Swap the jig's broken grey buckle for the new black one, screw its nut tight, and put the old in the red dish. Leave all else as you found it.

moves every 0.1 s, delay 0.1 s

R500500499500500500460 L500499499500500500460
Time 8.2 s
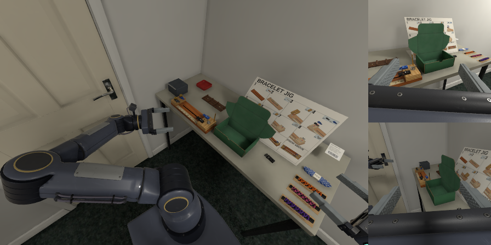C548 R600603285459507591591500541110e589544188 L484619362598507521521504402110e414580281 E557549

R503502495500500494460 L503500498505500502460
R508506487499499483460 L508500497512501506460
R515510477499498469460 L515500495524503512460
R520515468498495457468 L522500493535504517470
R524518462496492450500 L527501491542506520500
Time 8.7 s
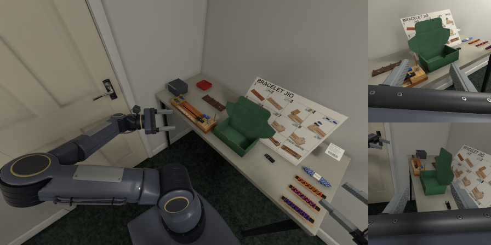C548 R604606278462520590586473543071e586542186 L488619361597514521516530406070e414580279 E557549

R526519460495488448500 L529501490545509522500e498507492
R526518461494484450500 L529501491545511523500e498506496
R526518460493481451500 L529501492544513523500e498504500
R526518459491478452500 L528501491543515522500e500499505
R526518459489475453500 L528500491543518523500e501495509
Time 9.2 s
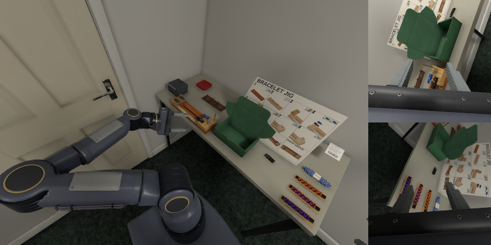C548 R618616257477559577519425563060e576538181 L504620357591535522476588458060e413583276 E557549

R527517459487473455500 L528500491542520523500e503491514
R527516458485470458500 L529501491541521523500
R527516457483467459500 L529501491541523523500
R527516457481465462500 L529501491539525523500
R527516458479464466500 L528500491537527523500
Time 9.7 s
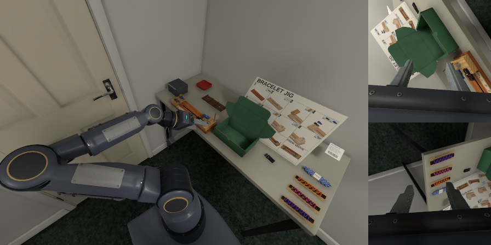C548 R632625235500586552432462563060e570537179 L519620352580555523441569541060e415577284 E557549

R527515458477463468500 L528500490536529523500
R527514458475462471500 L527500491534530523500
R527514457472461473500 L527501491533532523500e524473530
R525513459472464478500 L528500491532534523500e527475532
R522511464473468483500 L528500491530535523500
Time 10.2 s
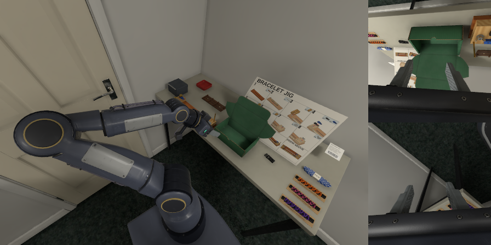C548 R647632213525595518403525503060e569537178 L533621347566572523466501594060e425562298 E557549

R517507474479476488500 L527500491528536523500
R510505484486485493500 L527500491526537522500
R504503492493493496500 L526499491525539522500
R501501497497497498500 L527499491524541523500
L526499491521541523500
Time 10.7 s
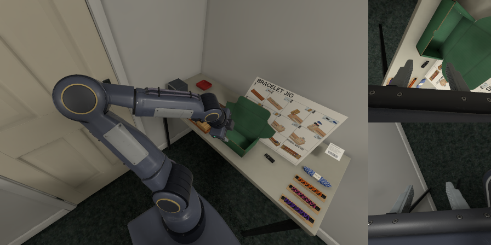C548 R653635203538593502413536465060e570537179 L548621343548585523541456580060e444549312 E557549

L526499490518541522500
L523499491516537520500
L518499493512530515500
L511499496507521511500
L507499497504515507500
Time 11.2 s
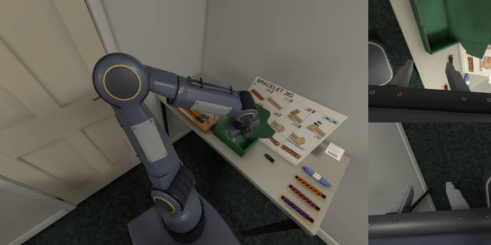C548 R653635203538593502414536465060e570537179 L560621339531592523590464524060e469537312 E557549

L504499498503509504500
hold
hold
hold
hold
hold
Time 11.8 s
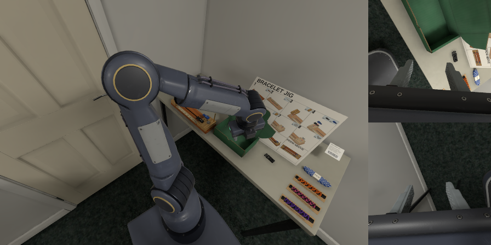C548 R653635203538593502414536465060e570537179 L562621338528593522594468513060e474535310 E557549

R498499499 L498499500
hold
hold
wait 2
B501505501
B502513502
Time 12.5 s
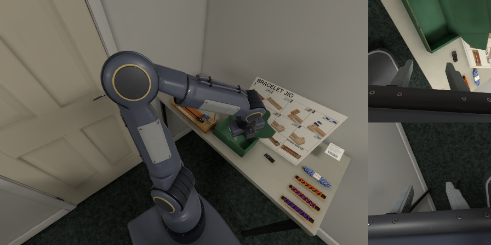C548 R653635203538593502414536465060e570537179 L561620338528593523594468513060e474535310 E557549

B503522503
B504531504
B506539506
B507547507
B508554508
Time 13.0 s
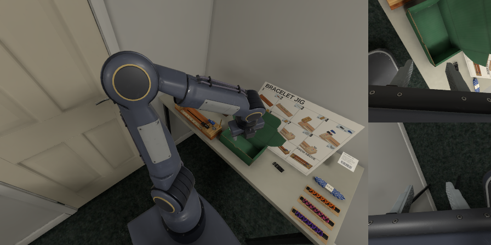C548 R653635203538593502414536465060e571537177 L561620339528593523594468513060e475536309 E557549

L498500501 B508559509
B509563510
B509568510
B510571510
R498498501 B510572511
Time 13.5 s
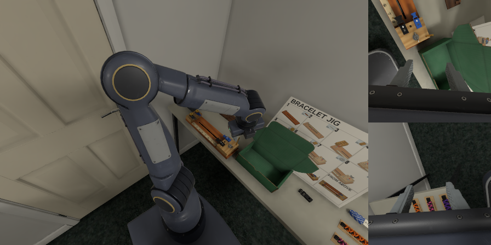C548 R653635203537593502413536465060e571537175 L561621338528593523594468513060e475535307 E557549

B510572511
B510571511
B510569510
B509566510
B509563509
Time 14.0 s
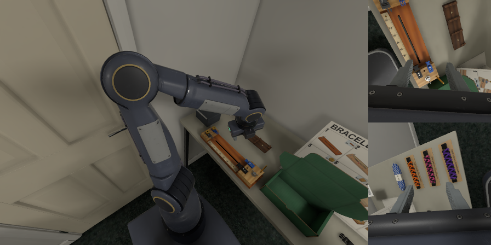C548 R653635203538593502414536465060e571537175 L561621338528593522594468513060e475536307 E557549

B508559509
B507552508
B506546507
B506537506
B505529504
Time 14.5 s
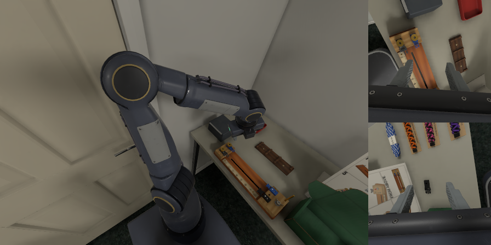C548 R653635202538593502414536465060e571537176 L561621338528593522594468513060e475536308 E557549

B503520503
B501512502
hold
hold
hold
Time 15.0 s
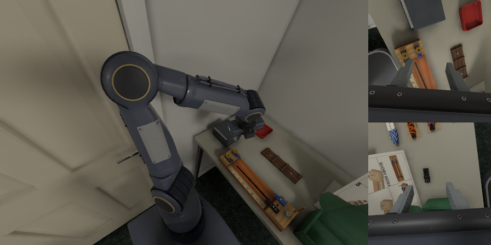C548 R653635202538593502414536465060e570537178 L561620338528593522594468513060e474536310 E557549

hold
hold
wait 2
E499500
E486500
E459501
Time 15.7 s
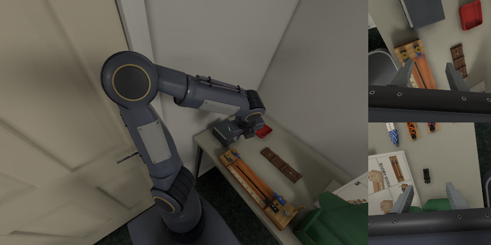C548 R653635203538593502414536465060e570537179 L561621339528593523594468513060e474535310 E557549

E425502
E391503
E367503
E355504
E357504
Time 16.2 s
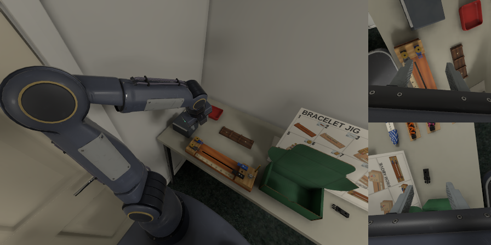C549 R649635275533593519439536430060e586537216 L506620355515593533578468554060e441535290 E531549

E374503
E402502
E439501
hold
hold
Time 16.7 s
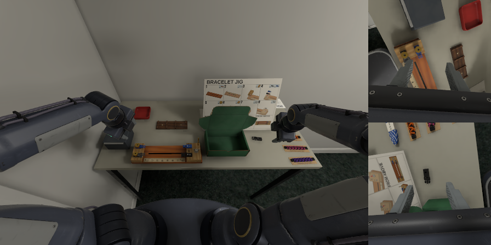C549 R603635349518593533486536408060e581536265 L439620340495593536537468587060e418535250 E498550

hold
hold
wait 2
L502509489490500499500
L505518479480500497500
L507528476476499496500
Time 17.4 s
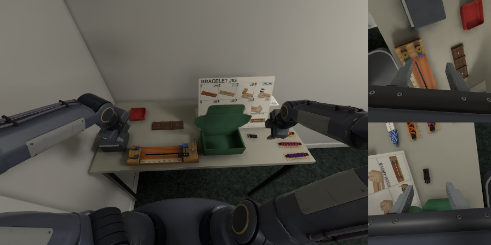C549 R600635351517593534488536407060e580536267 L437621337495595531535472590060e420534250 E497550

L507533478477499496500
L504532485485500497500
L501527492493500499500
L500515496
hold
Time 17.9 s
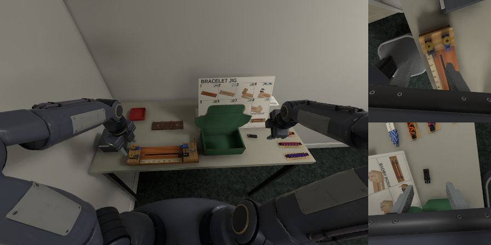C549 R600635351517593534488536407060e580536267 L439637328500600500533500594060e434532265 E497550

L499500499
hold
L499501500500500500474
L496510500
L493520501
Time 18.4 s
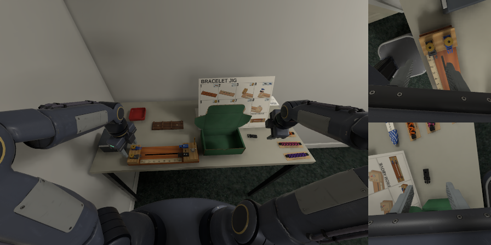C549 R600635351517593534488536407060e580536267 L439638328500600500533500594060e434532266 E497550

L491526501
L491527501
L494525501
L497520500e508505518
L499517499e507505516
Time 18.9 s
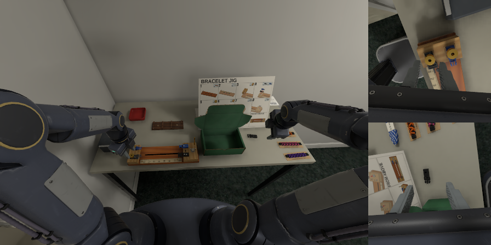C549 R600635351517593534488536407060e580536267 L436651329500600500533501594034e438534277 E497550

L500514499e504504513
L500509499e502503508
Le501501503
hold
hold
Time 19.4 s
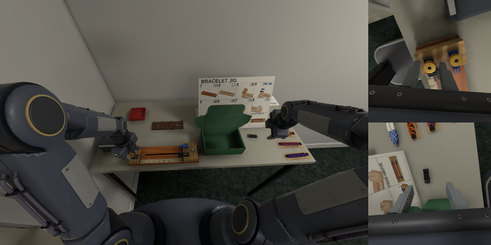C549 R600635351517593534488536407060e580536267 L436657329499600500533500594034e440536282 E497550

L499499499500500499466
hold
hold
L500500499
hold
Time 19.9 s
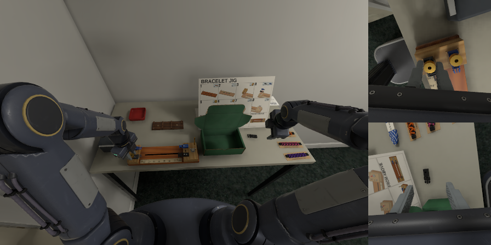C549 R600635351517593534488536407060e580536267 L435657329500600500533500594020e439536282 E497550

hold
L500500499500496500500
L500500499500477500500
L500500499500455500500e519500503
L500500499500444500500
L500500499500441501500
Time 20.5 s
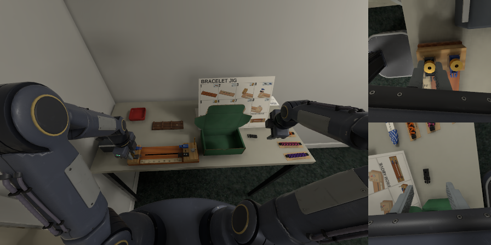C549 R600635351517593534488536407060e580536267 L435657329501600500502500600019e443536282 E497550

L500500499500442501500e528503506
L500500499500442500500
L500500499500442500500e531506507
L500500499500442500500
L500500499500442500500
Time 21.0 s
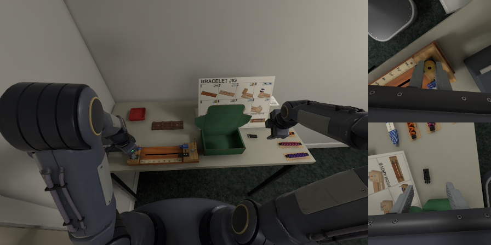C549 R600635351517593534488536407060e580536267 L435657329500600500414500550019e457537285 E497550

L500500499500441500500e533511508
L499500499500442500500
L499500499500442500500
L499500499500442500500e533517510
L499500499500442500500
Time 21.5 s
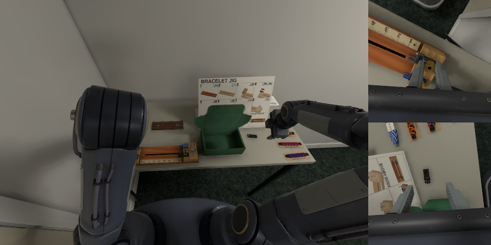C549 R600635351517593534488536407060e580536267 L435657329500600500414500450019e472543288 E497550

L499500499499443500500
L499500499499442500500e529523510
L499500499500441500500
L499500499500442500500
L499500499500441500500e525526509
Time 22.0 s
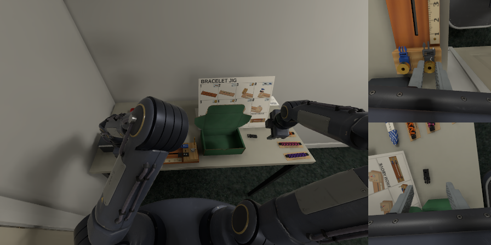C549 R600635351517593534488536407060e580536267 L435657329501600500501500400019e488553293 E497550

L499500499500442500500
L499500499499442500500
L499500499499441500500e519526509
L499500499500441500500
L499500499500441500500
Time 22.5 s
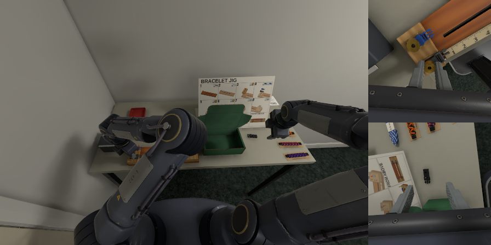C549 R600635351517593534488536407060e580536267 L435657329500600500587500451019e499566297 E497550

L499500499499443500500e513523507
L499500499499446500500
L499500499500465500500
hold
hold
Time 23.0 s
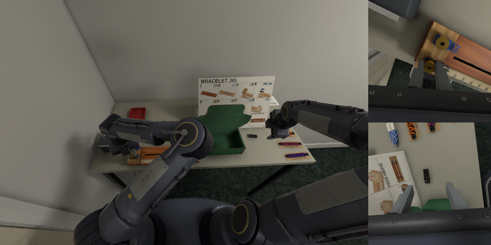C549 R600635351517593534488536407060e580536267 L435657329500600500591500542019e504576300 E497550

hold
L499500499500500500513
hold
hold
hold
hold
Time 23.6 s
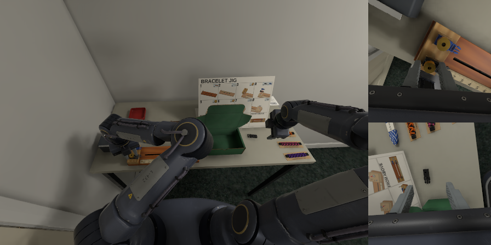C549 R600635351517593534488536407060e580536267 L435657329500600500590500543032e504576300 E497550

hold
L500499499500513500500
L500499499500535500500e496490497
L499500499500552500500
L498500499500557500500
L499499499500558500500e487478493
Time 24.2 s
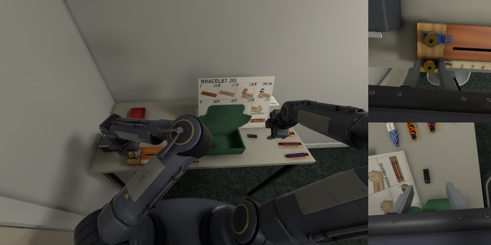C549 R600635351517593534488536407060e580536267 L435657329500600500600500491032e502572299 E497550

L499499499501558500500
L500500499501558500500e485478493
L500500499500558500500
L499500499500559500500
L499499499500560500500e477477492
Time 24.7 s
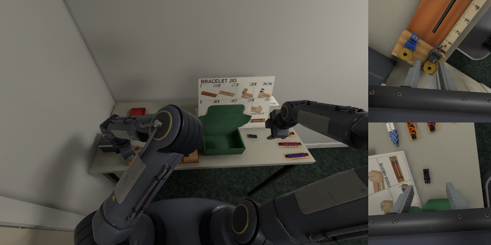C549 R600635351517593534488536407060e580536267 L435657329500600500542500409032e494560295 E497550

L499499499500559500500
L499499499500558500500
L499500499500558500500e473480493
L499500499500558500500
L499500499500559500500
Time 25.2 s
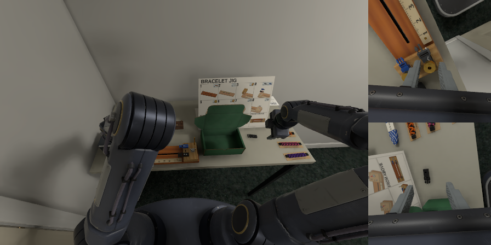C549 R600635351517593534488536407060e580536267 L435657329500600500442500419032e481548291 E497550

L499499499500559500500e469484492
L499499499500559500500
L500500499500558500500
L500500499500558500500e471491494
L500500499500557500500
